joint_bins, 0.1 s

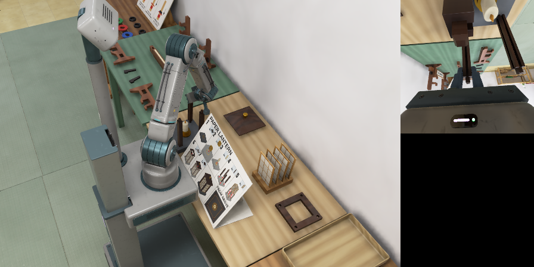R joints -45 34 -13 126 99 43 33, 386 378 214, -3 70 -72, -100 -4 1, 19. Torso joints 596. Base. Camera -248 -878 1498, 32 59 -74, 89 -46 2

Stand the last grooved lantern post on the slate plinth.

128 129 128 128 129 128 126 2 128 128 128 128
